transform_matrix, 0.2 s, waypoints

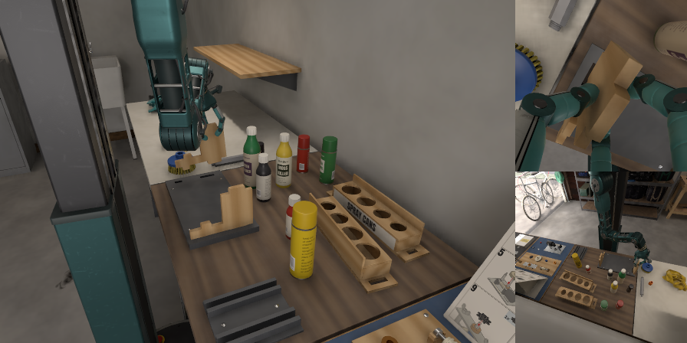R 202 361 179, 18 3 -98, 13 -99 -1, 23, tips 0 -11 153, 21 12 153, -21 12 153. Base. Camera 61 -741 619, 24 85 -47, 96 -28 -1
matrix: 0.976 0.127 0.176 0.202 0.123 -0.992 0.033 0.361 0.179 -0.011 -0.984 0.179; gripper: 0.023; thumb: 0.000 -0.011 0.153; index: 0.021 0.012 0.153; middle: -0.021 0.012 0.153
base: 0.000 0.000 0.000

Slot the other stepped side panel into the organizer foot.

matrix: 0.983 0.120 0.138 0.181 0.119 -0.993 0.013 0.357 0.139 0.004 -0.990 0.154; gripper: 0.008; thumb: 0.000 0.005 0.146; index: 0.016 0.009 0.151; middle: -0.014 0.008 0.151
